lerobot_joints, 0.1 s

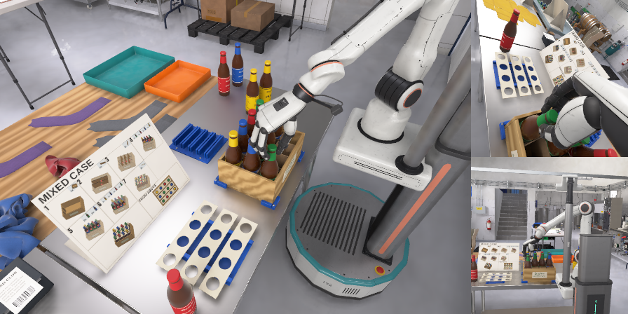R joints -55 -7 130 -24 24 18, 350 404 217, 1 0 -100, 71 70 1, 22, tips 21 45 176, 34 88 178, 9 88 178, -14 61 79, -31 60 72. Torso joints 522. Base. Camera 137 1034 859, 34 -61 -71, -88 -48 0
{"j1.pos": -54.7, "j2.pos": -7.4, "j3.pos": 130.3, "j4.pos": -24.0, "j5.pos": 24.1, "j6.pos": 18.4, "grip.pos": 16, "thumb_x.pos": 20.6, "thumb_y.pos": 44.9, "thumb_z.pos": 176.4, "index_x.pos": 33.5, "index_y.pos": 87.7, "index_z.pos": 177.6, "middle_x.pos": 8.8, "middle_y.pos": 88.2, "middle_z.pos": 178.2, "ring_x.pos": -14.3, "ring_y.pos": 60.5, "ring_z.pos": 79.3, "little_x.pos": -31.2, "little_y.pos": 59.7, "little_z.pos": 72.1, "t1.pos": 521.6, "forward.pos": 0.0, "left.pos": 0.0, "turn_left.pos": 0.0}

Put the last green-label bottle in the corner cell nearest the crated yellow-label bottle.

{"j1.pos": -54.7, "j2.pos": -7.3, "j3.pos": 130.3, "j4.pos": -24.0, "j5.pos": 24.1, "j6.pos": 18.4, "grip.pos": 18, "thumb_x.pos": 20.6, "thumb_y.pos": 43.3, "thumb_z.pos": 176.1, "index_x.pos": 33.5, "index_y.pos": 90.5, "index_z.pos": 177.7, "middle_x.pos": 8.8, "middle_y.pos": 91.0, "middle_z.pos": 178.3, "ring_x.pos": -14.5, "ring_y.pos": 60.9, "ring_z.pos": 78.8, "little_x.pos": -30.4, "little_y.pos": 58.9, "little_z.pos": 72.1, "t1.pos": 521.5, "forward.pos": 0.0, "left.pos": -0.1, "turn_left.pos": 0.0}
